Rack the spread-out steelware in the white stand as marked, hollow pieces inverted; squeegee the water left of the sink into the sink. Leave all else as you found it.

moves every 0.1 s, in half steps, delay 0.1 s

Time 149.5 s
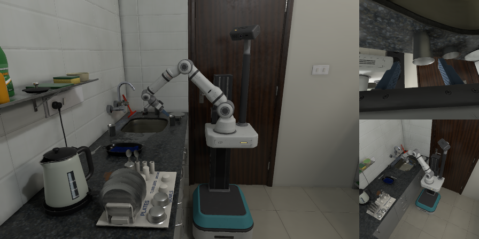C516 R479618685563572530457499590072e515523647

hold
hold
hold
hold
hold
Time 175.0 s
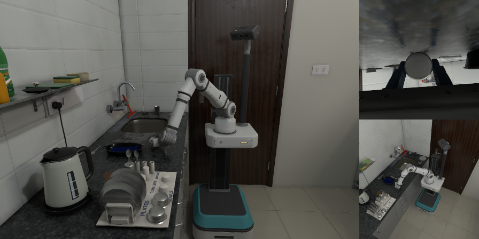C516 R467637580461550578410500456047e528532572

R502488500
R501476494496502501500
R501470477488508503500
R499468455479514505500
R498456424467522508500
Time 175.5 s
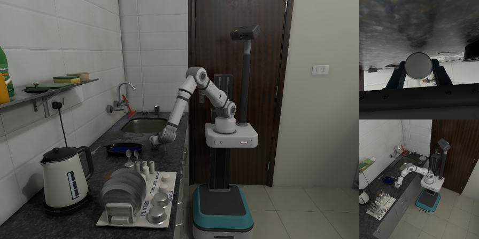C516 R468632576464554576409496459047e531528574

R499440402457528510500
R499428393451530512500
R496420392452530514500
R498414391454528513500
R498412391455528511500
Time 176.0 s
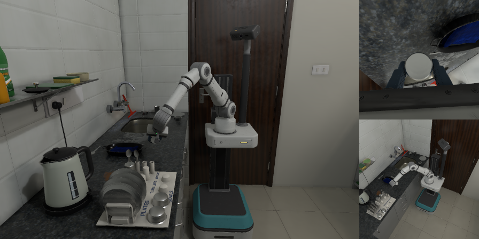C516 R467615550474578557404475490047e537522576

R497412394455528511500
R496414392453528511500
R498418389453528511500
R497424387451530512500
R495440386448532513500
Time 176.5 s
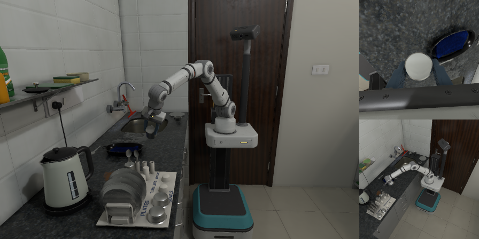C516 R467592520476593527409469527047e540521575

R495456388448532513500
R495480394448532513500
R495506402446532515500
R495542413446532515500
R498568422449532512500
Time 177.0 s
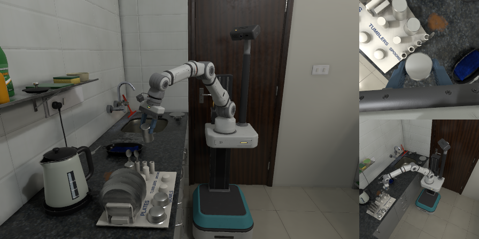C516 R466586492467594489426481565047e542522572

R498584441457526510500
R497584462467520508500
R499564480479512505500
R500542490488506503500
R501520496494502501500
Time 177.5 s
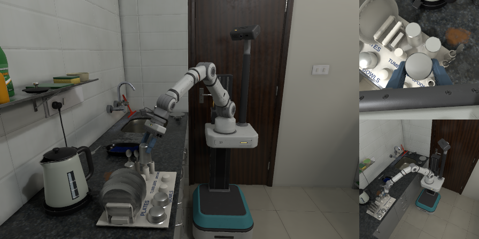C516 R465604480456584469441499581047e542524569

hold
hold
hold
R498504500
R498512500
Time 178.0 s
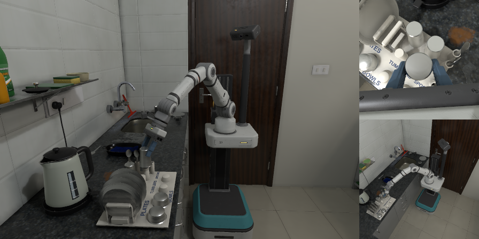C516 R465606480456584468441500581047e542524569

R498530500
R500546500
R500558500
R500558500
R500550500
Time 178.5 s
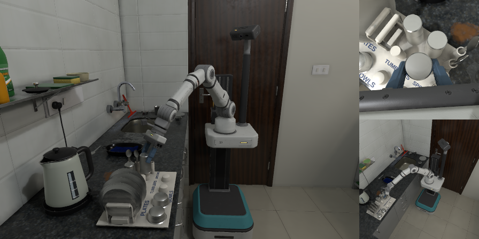C516 R465617480456584468441500581047e540528566

R500540502
R500526502
R500516500
hold
hold
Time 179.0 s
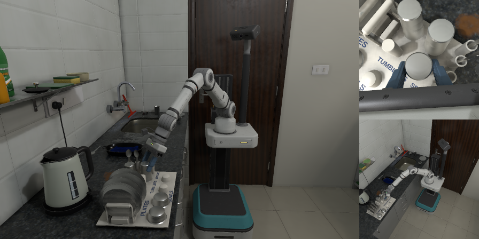C516 R465625480456584468441500581047e538531565

hold
R500500502500500500510
hold
hold
R500500500
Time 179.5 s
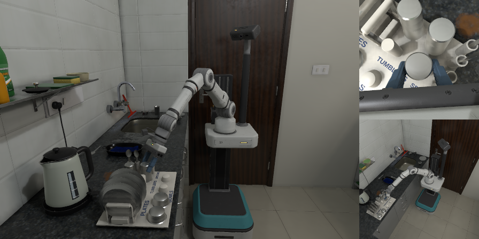C516 R465625480456584468441500581053e538531565

hold
hold
R504492501
R510482506
R516468517502500500500
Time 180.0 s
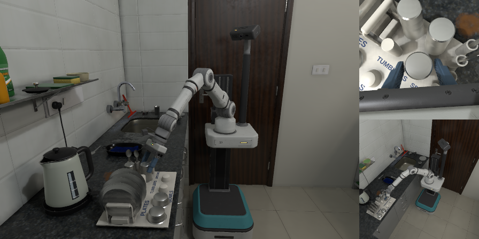C516 R465624480456584468441500581057e539529565

R520460532504498499500
R516458556509494496500
R509468586518490489500
R501480613523488486515
R497488630525486486500
